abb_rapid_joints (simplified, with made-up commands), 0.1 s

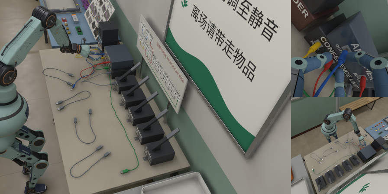R joints -39 46 102 50 -52 36, 585 323 102, 92 1 -40, 21 -87 45, 31, tips 0 -24 146, 20 12 146, -21 12 147. Torso joints 258. Base. Camera 128 -1348 1358, 34 64 -69, 93 -36 13
MoveAbsJ [-39.0,45.8,102.4,49.8,-52.0,35.6], v10, fine, tool0;
g_MoveTo 31.3;
Set_thumb [0.0,-23.8,146.4];
Set_index [20.3,11.6,146.3];
Set_middle [-20.6,12.0,146.6];
Set_torso [257.6];
Set_base [0.0,0.0,0.0];

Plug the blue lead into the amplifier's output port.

MoveAbsJ [-39.1,45.7,102.5,49.9,-52.0,35.6], v10, fine, tool0;
g_MoveTo 29.8;
Set_thumb [0.0,-21.2,146.4];
Set_index [18.4,10.5,146.3];
Set_middle [-18.6,11.0,146.7];
Set_base [0.2,0.0,0.0];
